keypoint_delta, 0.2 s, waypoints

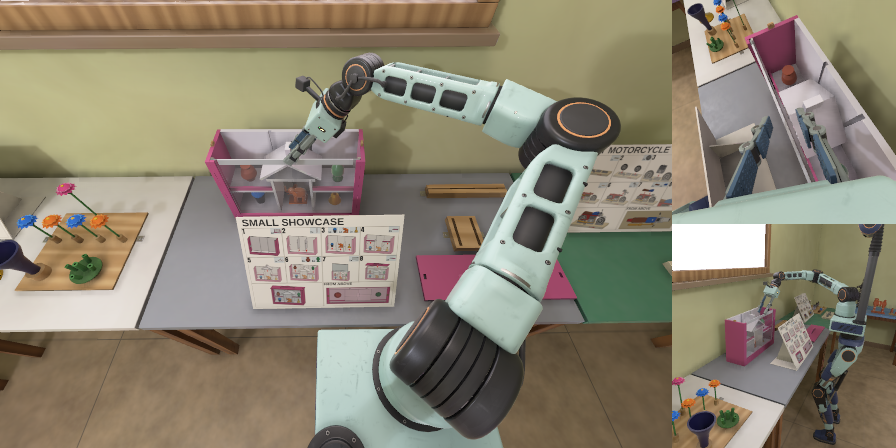R -114 492 565, -60 79 13, 17 -3 99, 44. Base. Camera 810, 0 83 56, 100 0 0

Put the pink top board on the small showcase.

R540482475508506557543499544
